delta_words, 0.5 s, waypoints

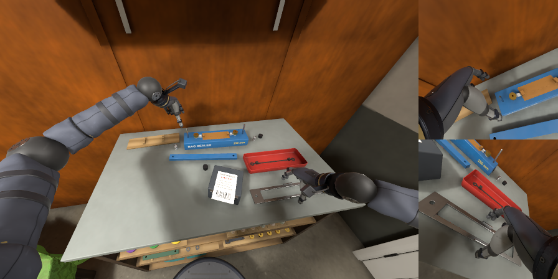R 332 520 274, 0 100 0, -15 0 99, 88, tips 15 -5 124, 24 96 126, 7 100 125, -10 40 66, -22 39 59. L -132 368 545, 30 95 3, 15 -1 -99, 95, tips 15 9 124, 23 -99 126, 6 -102 125, -10 -40 66, -22 -39 60. Base. Head 0 43. Camera 547, 0 68 73, 100 0 0

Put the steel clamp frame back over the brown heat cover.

R down 11 tipaway 0 close 14t500508500i500495499m500491500r501500500l501500499 L right 0 close 7t500495501i500501499m501504500r500500500l500500500 B500500500 E501500
